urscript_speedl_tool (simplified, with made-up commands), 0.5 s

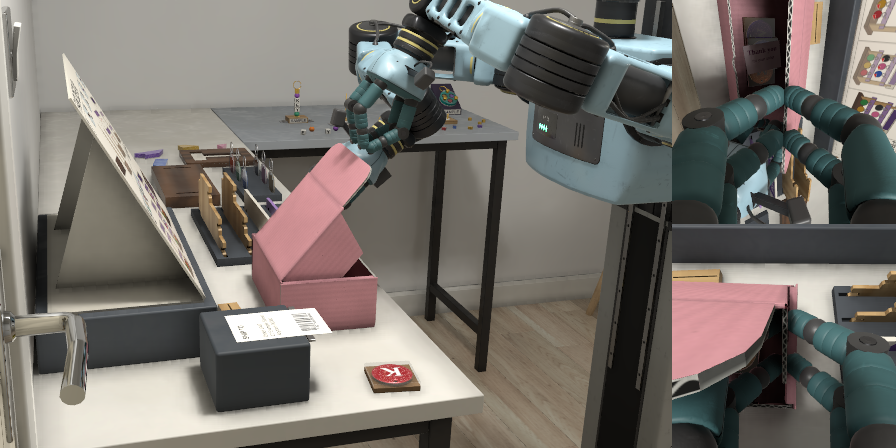R -25 381 1314, -74 63 -23, -31 -1 95, 0, tips 19 -6 131, 19 8 130, -19 7 131, -19 -6 130. L 49 264 1232, -45 88 -14, -84 -47 -26, 0, tips 18 6 130, 19 -7 131, -19 -7 130, -19 6 130. Base. Camera 508, 1 30 95, 100 -3 0

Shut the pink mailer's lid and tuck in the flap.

right: speedl(in_tool([0.000, 0.000, 0.000, 0.00, 0.00, 0.00]), a=5)
right: rq_move(255)
right: set_thumb([0.000, -0.008, 0.005])
right: set_index([0.000, 0.009, 0.005])
right: set_middle([0.000, 0.011, 0.009])
right: set_ring([0.000, -0.008, 0.005])
left: speedl(in_tool([0.001, -0.032, 0.038, 0.00, -0.02, 0.03]), a=5)
left: rq_move(255)
left: set_thumb([0.000, -0.002, -0.001])
left: set_index([0.000, 0.006, -0.002])
left: set_middle([0.000, 0.006, -0.003])
left: set_ring([0.000, -0.005, -0.003])
set_base([0.000, 0.000, 0.000])
